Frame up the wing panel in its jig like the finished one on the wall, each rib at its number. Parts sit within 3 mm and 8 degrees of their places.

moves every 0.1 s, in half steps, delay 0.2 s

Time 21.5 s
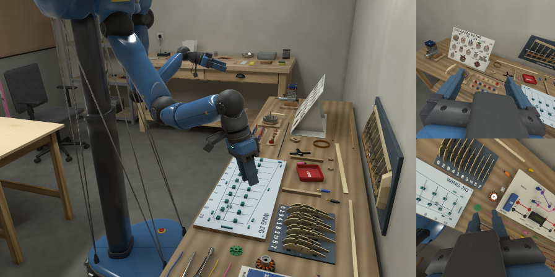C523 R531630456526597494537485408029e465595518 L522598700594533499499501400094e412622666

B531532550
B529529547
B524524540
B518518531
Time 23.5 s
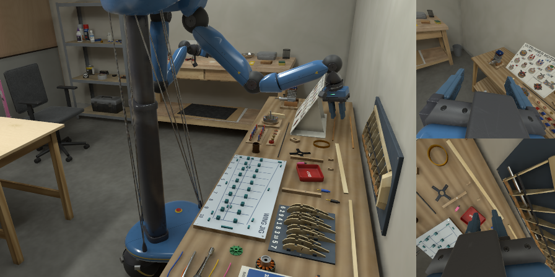C523 R635629583525597505576484437029e548595604 L513600794584534543546500411094e430622709

B518504521
B524506528
B529508534
B533509538
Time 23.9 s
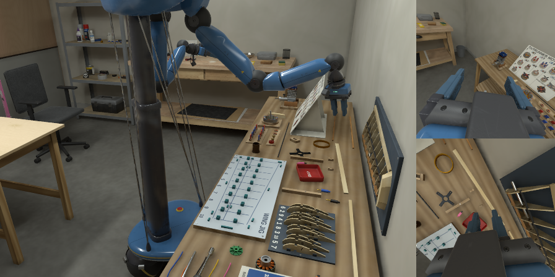C523 R642629593525597508578484440029e554595611 L510599798582533547550500413094e431622712

B533509539
B531508538
B528507535
B524506530
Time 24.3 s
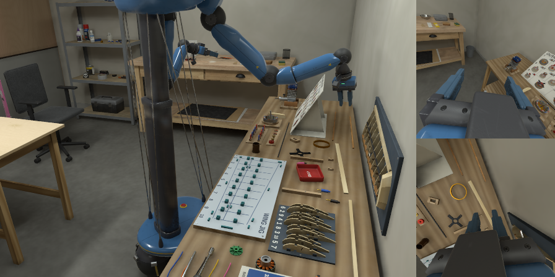C523 R661630630523597510585485450029e569595634 L506600818575534556560500420094e437622720

B519505523
B512503515
B505501507
hold
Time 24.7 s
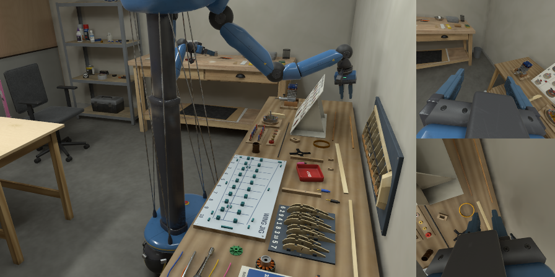C523 R671629655522597512589484457029e580595653 L500600829570534562566500425094e440622727

hold
hold
hold
hold
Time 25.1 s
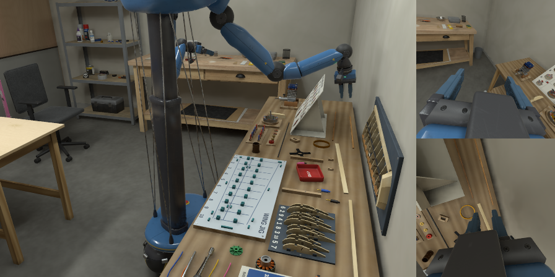C523 R671629656523597512589484458029e581595656 L499599829570534563567500426094e440622727

hold
hold
hold
hold
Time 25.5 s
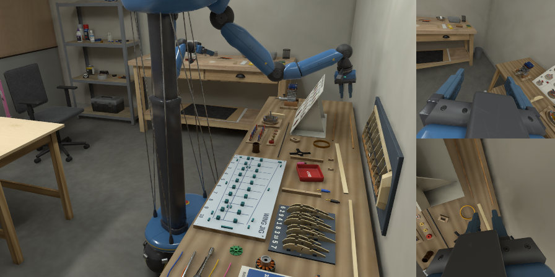C523 R671629657522597512589484458029e581595656 L499600830570534563567500426094e440622727

hold
R500504500 L500506500
R501516501e500516500 L501516501e500516500
R500528503e500530500 L501528501e500532503
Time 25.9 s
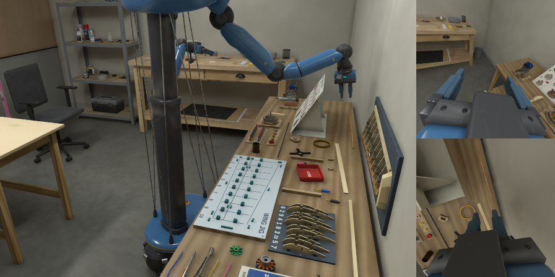C523 R671629656523597512589484458029e581595656 L499600829570534563567500426094e440622727

R499538501e500540500 L500538500e501540501
R500544500e500542500 L500544500e500540497
R499550499e497544500 L499550499e498540493
R499546499e499542499 L499546499e498540496
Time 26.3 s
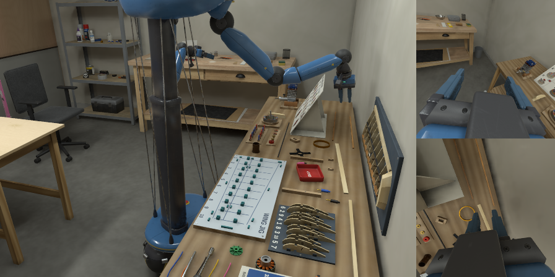C523 R671638656522597512589484458029e581604656 L499608830570534563567500426094e440630727

R500540500e500540500 L500540500e500540500
R500538500e500538500 L500538500e501540501
R500540500e500540500 L499540501e500540500
R500540500e500540500 L499540501e500540500
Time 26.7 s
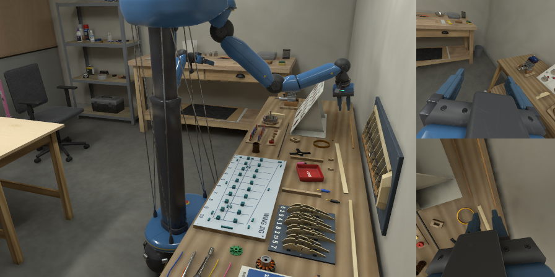C523 R671647656523597512589484458029e581611656 L499617829570534563567500426094e440636726

R500536500e500540500 L500536500e501540501
R500536500e500540500 L500536500e500540500
R500538500e500540500 L500538500e500540500
R500538500e500540500 L500538500e500540500
